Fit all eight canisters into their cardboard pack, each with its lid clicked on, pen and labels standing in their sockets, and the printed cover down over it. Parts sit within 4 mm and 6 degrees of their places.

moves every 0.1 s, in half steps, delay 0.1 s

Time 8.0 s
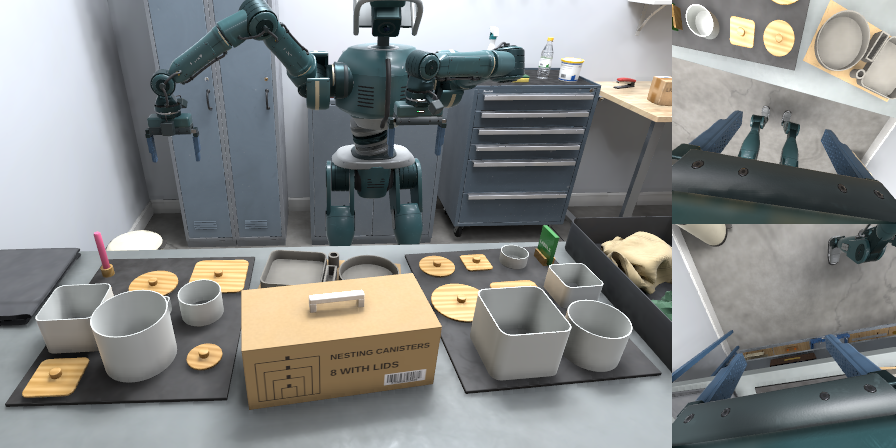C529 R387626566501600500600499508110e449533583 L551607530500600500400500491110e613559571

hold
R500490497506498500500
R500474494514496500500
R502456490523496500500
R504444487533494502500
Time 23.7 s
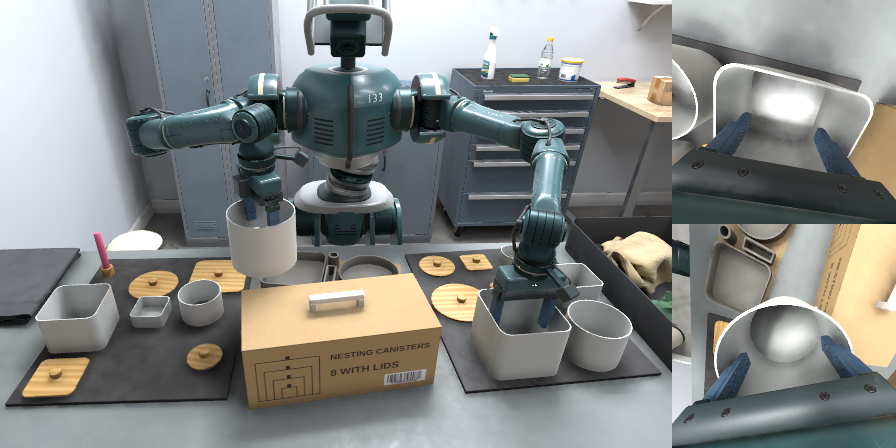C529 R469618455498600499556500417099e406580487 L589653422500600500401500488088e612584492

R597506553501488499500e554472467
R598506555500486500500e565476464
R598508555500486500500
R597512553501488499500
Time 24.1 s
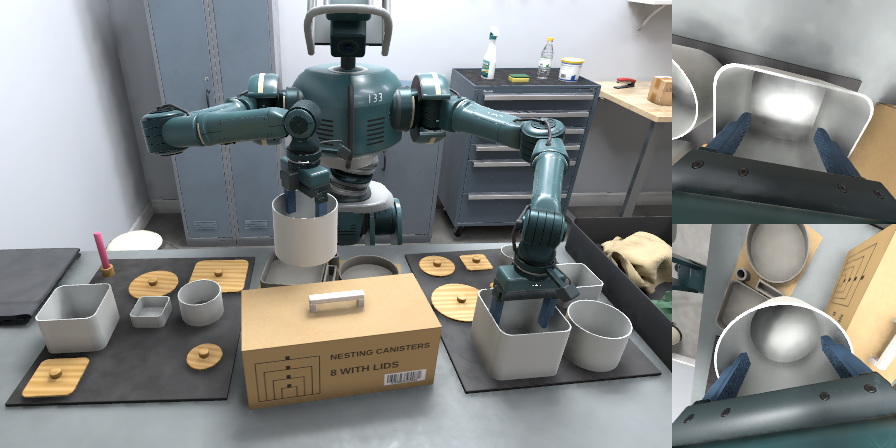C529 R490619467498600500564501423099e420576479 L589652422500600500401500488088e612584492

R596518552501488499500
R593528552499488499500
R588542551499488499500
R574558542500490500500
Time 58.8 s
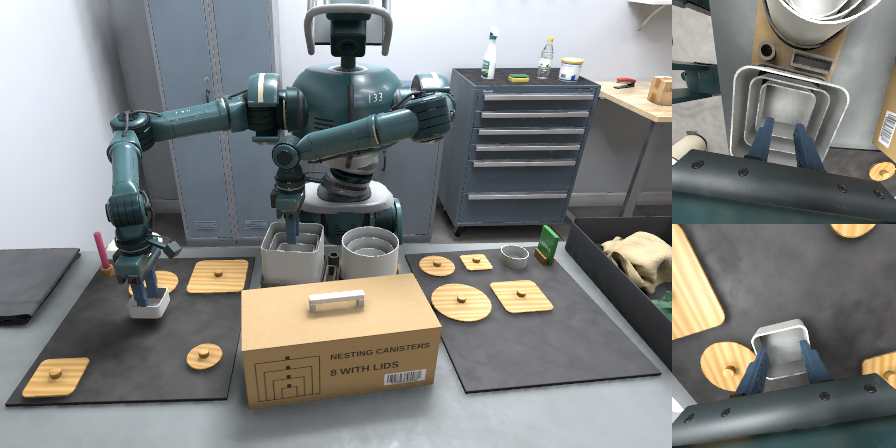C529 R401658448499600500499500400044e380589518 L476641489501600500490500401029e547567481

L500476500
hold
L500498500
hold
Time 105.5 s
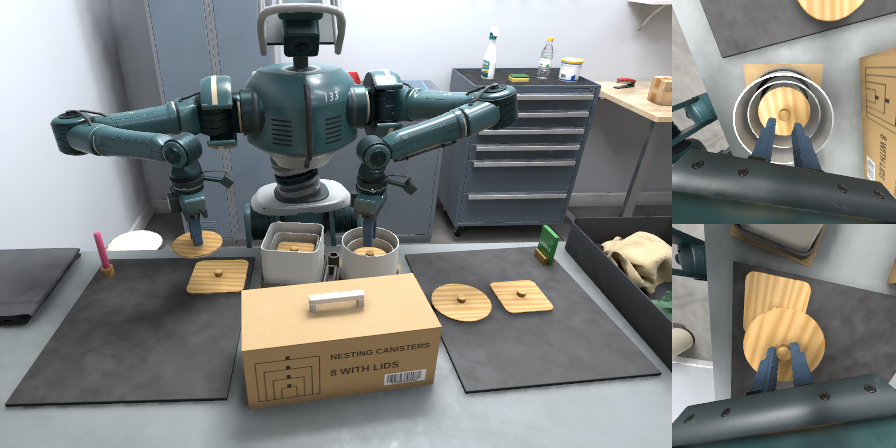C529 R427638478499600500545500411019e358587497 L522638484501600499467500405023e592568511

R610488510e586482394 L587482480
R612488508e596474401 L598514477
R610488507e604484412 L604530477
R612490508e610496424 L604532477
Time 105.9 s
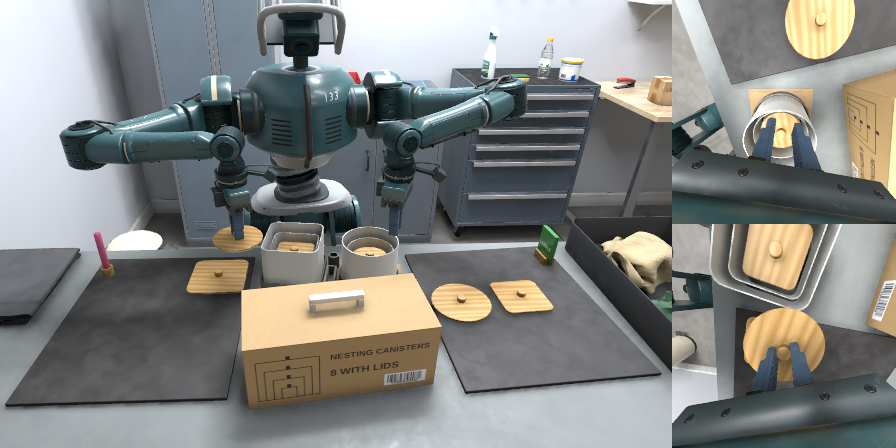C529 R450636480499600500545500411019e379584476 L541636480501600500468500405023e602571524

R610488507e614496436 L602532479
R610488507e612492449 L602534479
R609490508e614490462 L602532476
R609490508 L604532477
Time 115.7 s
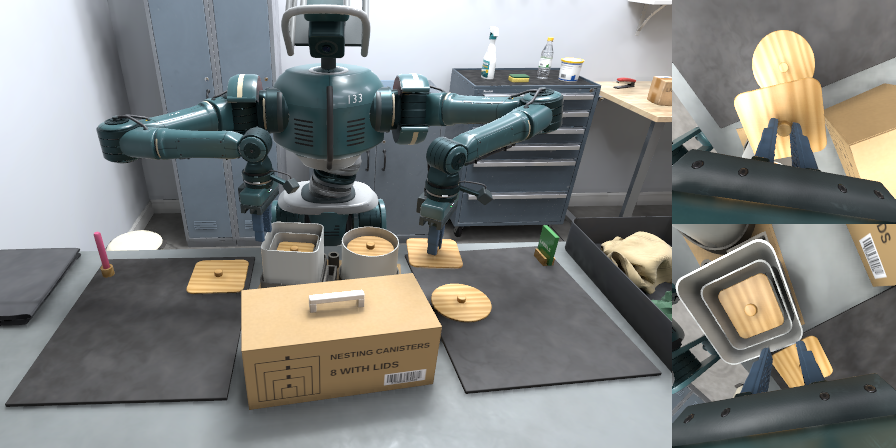C529 R453639483500600499472499404034e379585499 L549636466500600500451500413018e613572505

R397528506501524501500e428500604 L398490533500502500500
R402540503500522500500 L398490533
R422558503499518501500 L399488531
R441568502499514501500 L399488531e421478448
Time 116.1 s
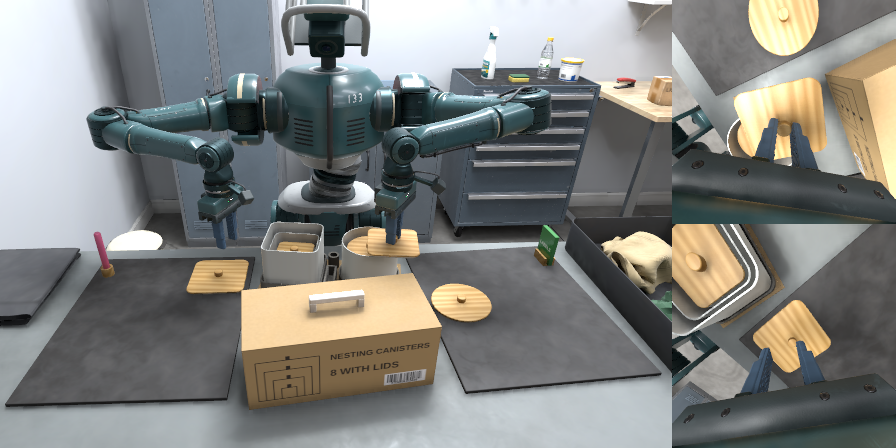C529 R433648484500600499457499410034e367587519 L527633473501600500450500413018e599568493

R466558500 L399490531501502501500e417478452
R486540500 L399490531
R497520500 L398490533499502501500
L399490531499502501500
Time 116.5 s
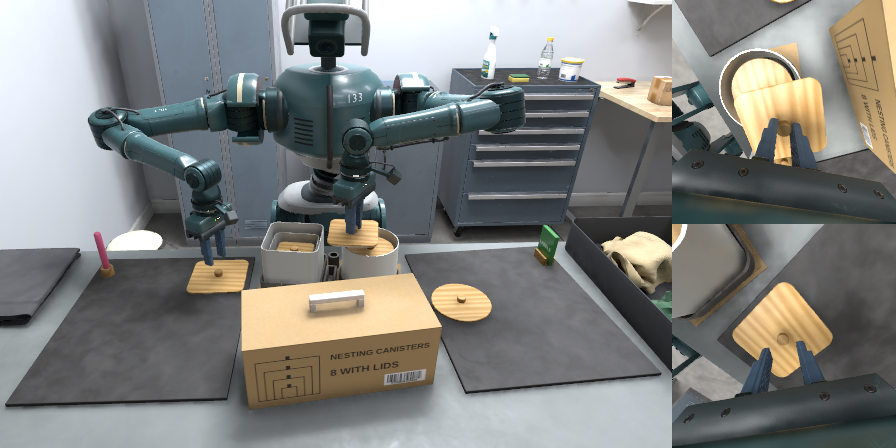C529 R429657484500600499455499411034e366588523 L505631480500600500449500414018e579564483

L399492531
L401498533
L405508531e400498489
L415516527500502500500e411502495
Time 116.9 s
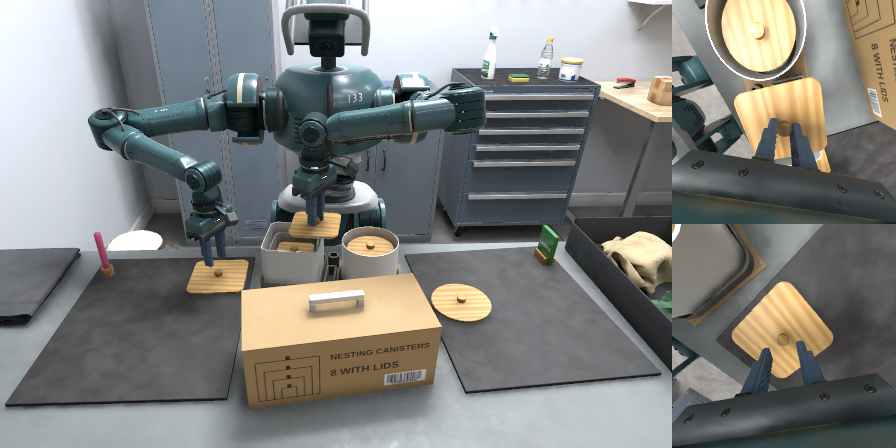C529 R429657484500600499455499411034e366589523 L484631487500600500449500414018e558564479

L443522519
L470524510
L490516501
hold
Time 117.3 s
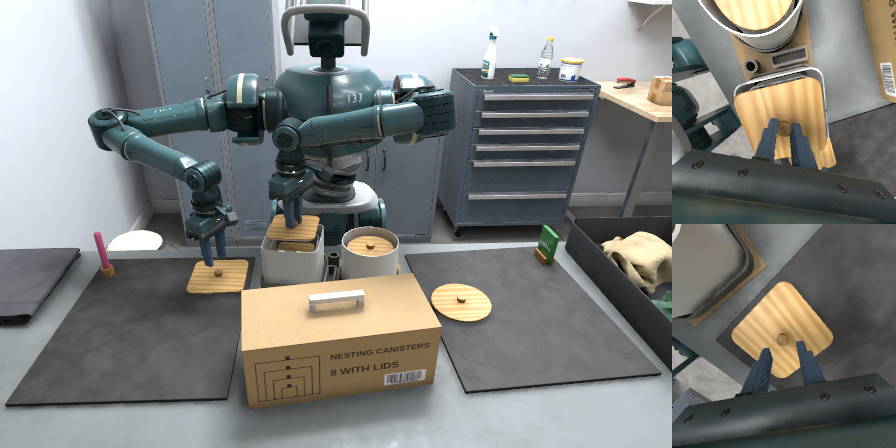C529 R429657484500600499455499411034e366589523 L476636489500600500448500414018e548566478

hold
hold
hold
R503512500 L501512499
R503524500501502501500 L501526499
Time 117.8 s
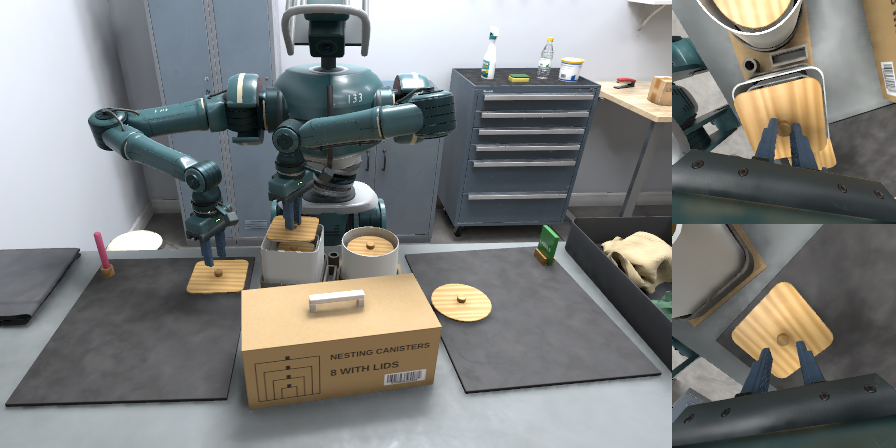C529 R429658484500600499455499411034e366589523 L476637489500600499448500415018e548566478

R501536501 L500540500
R501542501 L500546500
R501536501 L500540500
R500524500 L499528499
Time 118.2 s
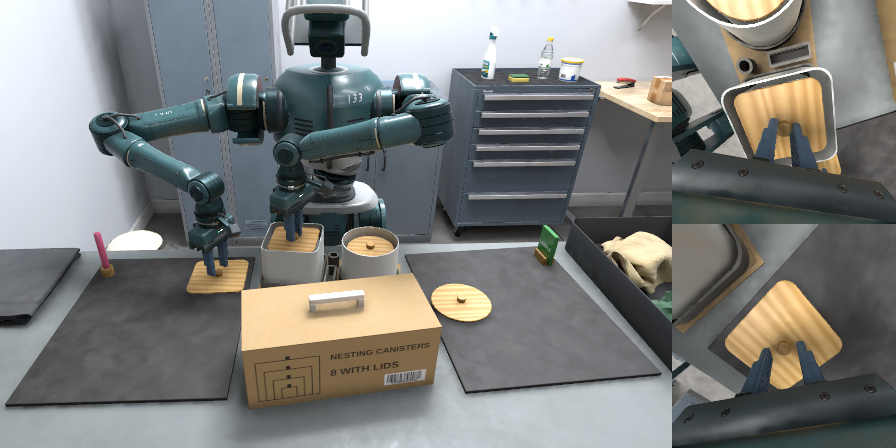C529 R429665484499600500454499411034e367591521 L476645489500600500448500415018e547571477

R500514500 L500522500
L500522500
L500530500
L500534500
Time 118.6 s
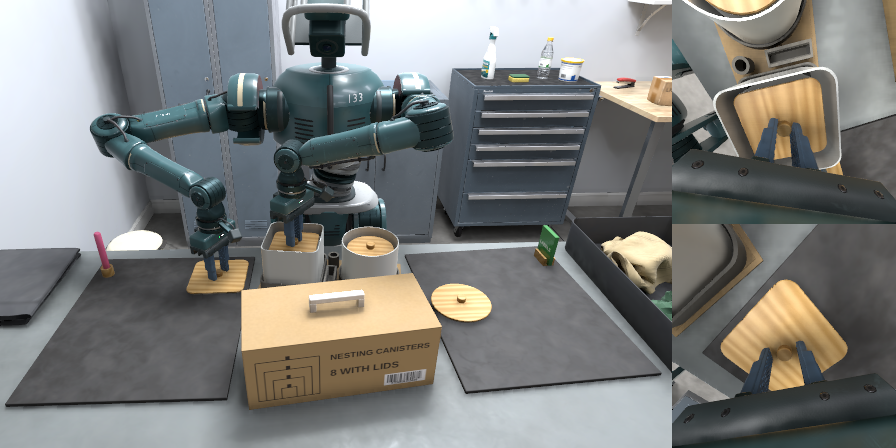C529 R429667484499600499454499411034e367592520 L476648489500600499448499414019e547572477

L500530500
hold
R499500499
hold
L500522500
L500512500
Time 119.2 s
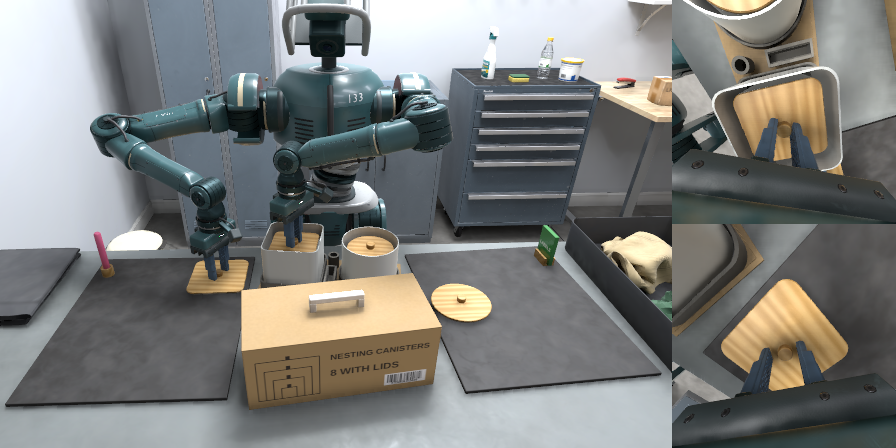C529 R429667485499600499454499411034e367592520 L476648489500600499448500414019e547572477

L500496500
L500478500
L500468500
L501470501
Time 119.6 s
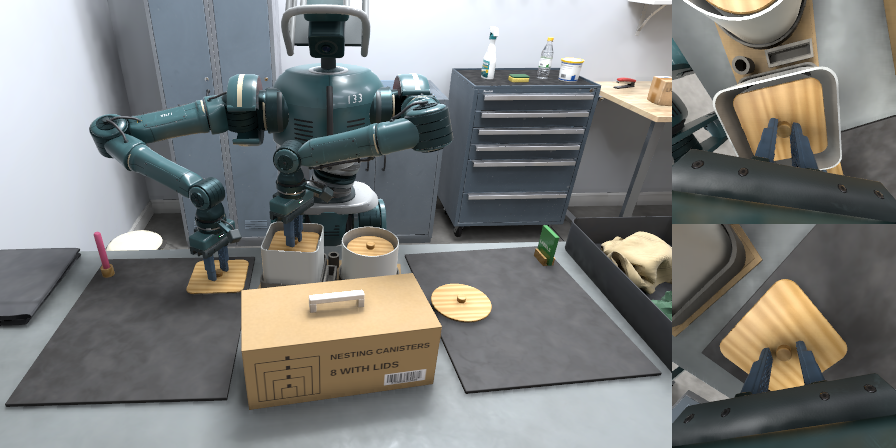C529 R429667484500600500454499411034e367592521 L476645489500600500448500414019e547571477

L501484501
L500492500
hold
hold
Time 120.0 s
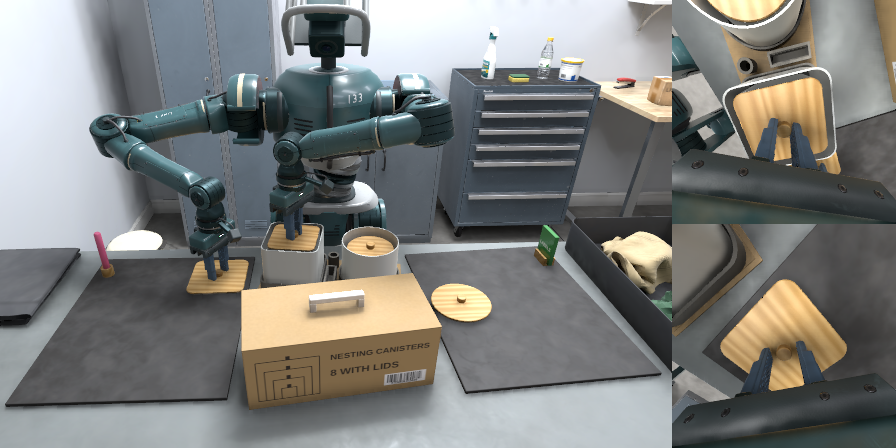C529 R429667484500600499454499411034e367592521 L476642489500600500448500415019e548569477

hold
R500500500500500500475 L499508499500500503500
L497518500
L499522501
L499520501
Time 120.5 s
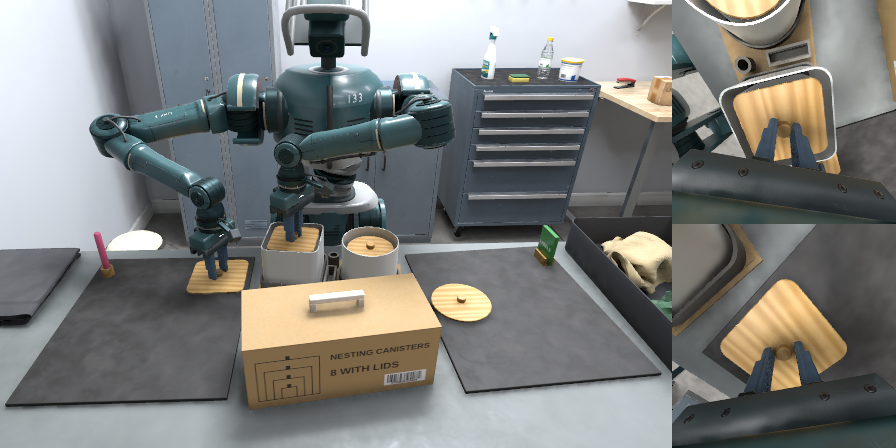C529 R429667484499600500454499411020e367592521 L476645489499600500448499415018e548571477

hold
L500502500
L500498500
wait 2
L500500500500500500510
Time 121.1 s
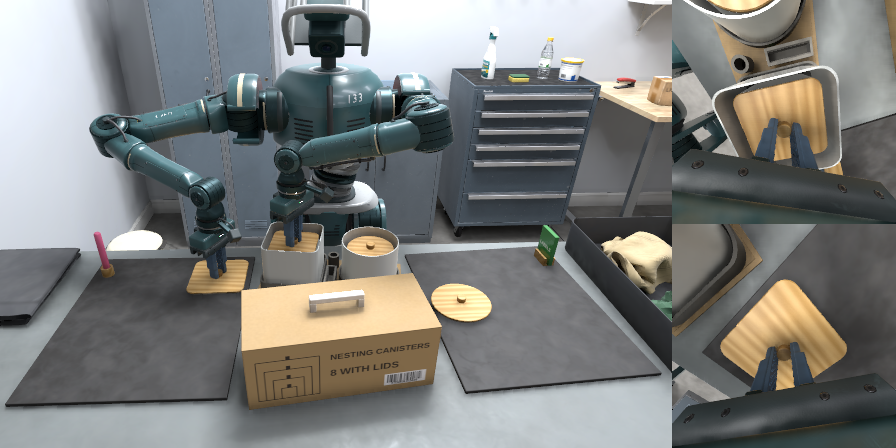C529 R429667484500600499454499411019e367592521 L475647489499600500448499415018e547572477

L500498500500500500505
hold
L500498500
L500496500
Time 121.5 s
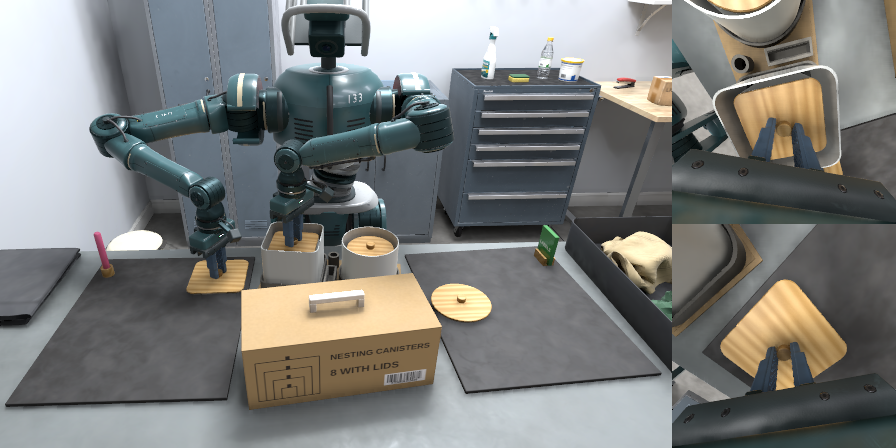C529 R429667484500600499454499411019e367592521 L475647489499600500448499415023e547572477

R500498500 L500494500
R500486500 L500484500
R500468500 L503468500
R501440499 L511442497
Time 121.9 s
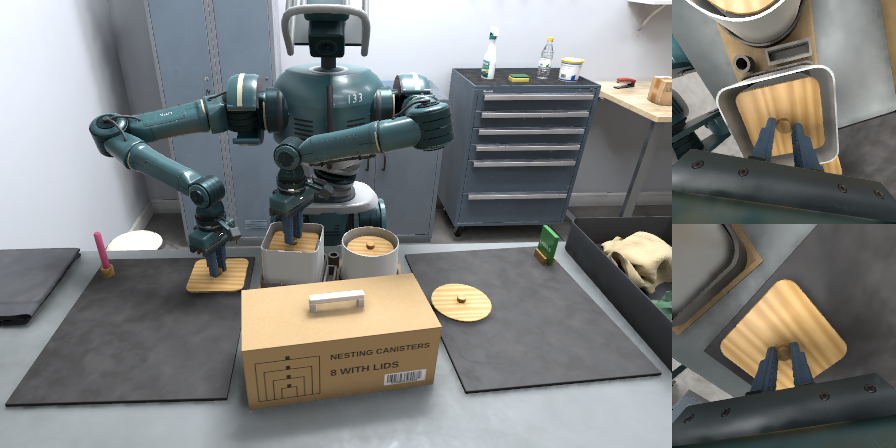C529 R429664484500600499454499411019e366591521 L476643489499600499448499415023e548570477

R503416500 L524424493
R510400502 L554434484500498500500
R521398502 L582460476e586474511
R544408505501504499500 L598490469501498499500
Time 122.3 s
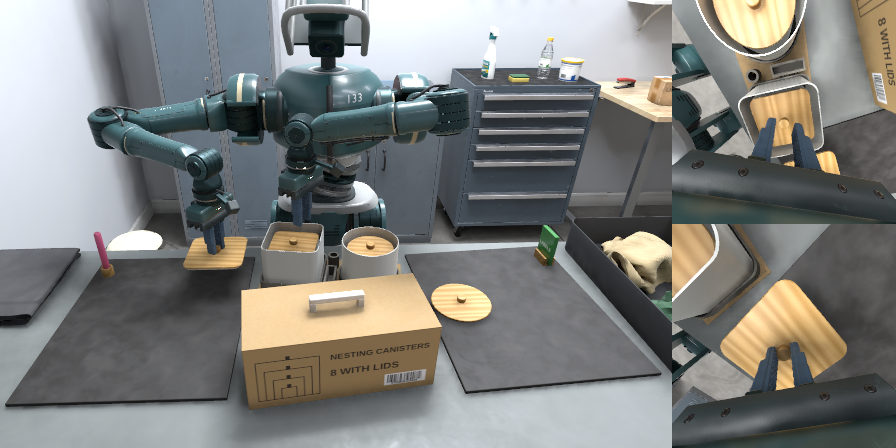C529 R431644485500600499454499411019e366586521 L486630486499600499449499414023e561563479

R566424508501506499500 L601510469501498499500
R585452510501508501500 L601520469
R599478510501508501500e565478395 L602520467500498500500
R606500511500510500500 L604522469
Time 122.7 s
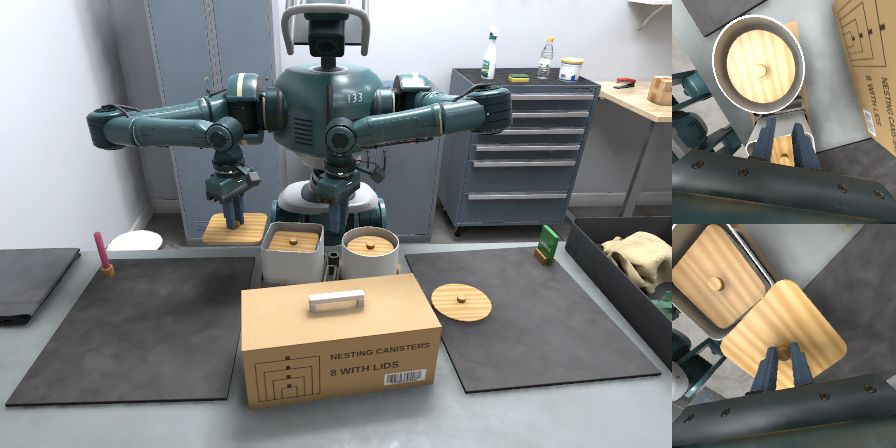C529 R448633487499600500449499414019e376582503 L508633479499600500450499413023e583566484

R606510511500510500500 L602522470500498497500
R603514511500510500500 L601522469500498497500
R593512510499508499500 L599522467e577516550
R569510508499506499500 L601522469500498500500e570512555
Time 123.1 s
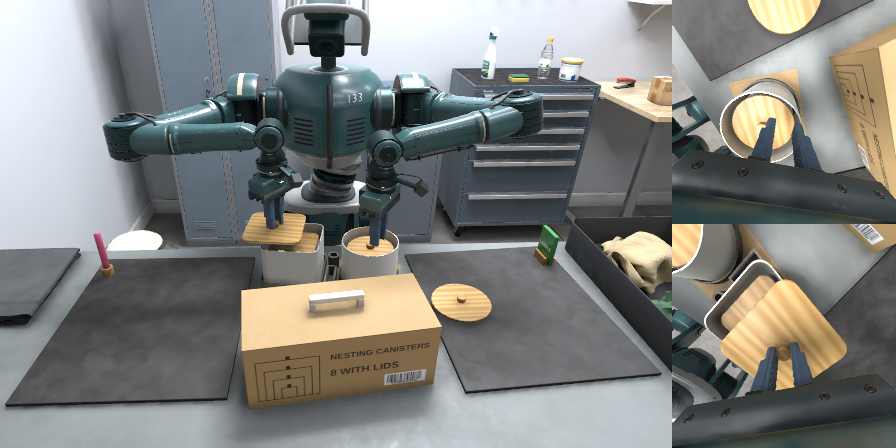C529 R470635489499600499443499418019e395582484 L530638472499600500451500413023e601570494

R542506506501504499500 L602520467
R518502502 L601520469499498499500
R506500500 L599522470
L599526470499498499500
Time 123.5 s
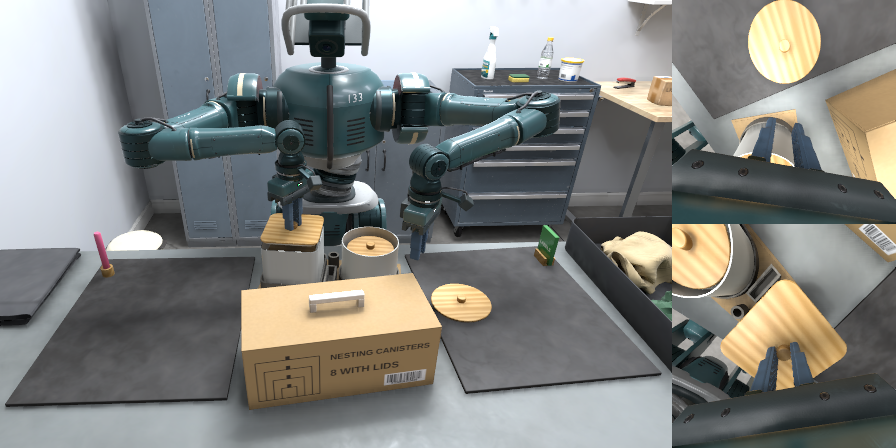C529 R475636489499600500442500419019e401583481 L552642466500600500452500412023e614574506

L597532470500496500500
L585546473
L570556477
L543552486500500497500e503514503
